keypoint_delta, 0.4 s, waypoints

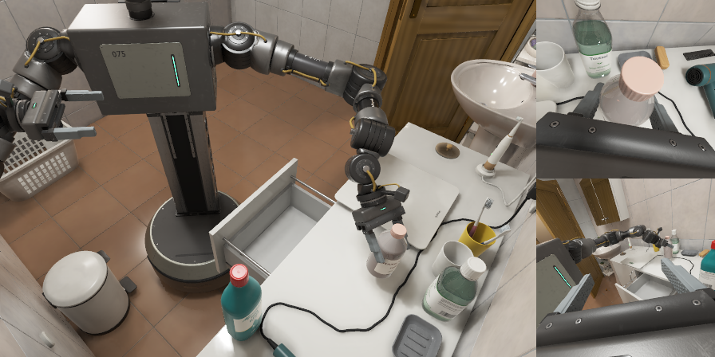R -375 455 603, 98 7 17, 17 5 -98, 110. L 303 709 416, 36 63 -69, -89 0 -46, 67. Camera 1700, 1 74 67, 100 -1 0

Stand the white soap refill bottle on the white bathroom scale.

R500500500 L500487500509499505491499496
